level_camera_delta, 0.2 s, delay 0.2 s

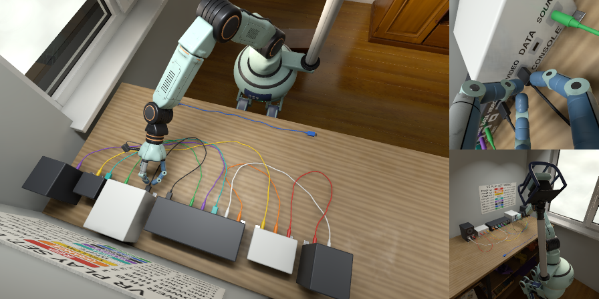R -325 805 247, -25 61 -75, 21 79 57, 16, tips 0 -9 140, 18 7 145, -18 7 145. Base. Camera 1649, -5 91 41, 100 6 0

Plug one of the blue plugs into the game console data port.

R531468589505546487513t500488505i501504501m498504501 B500500500
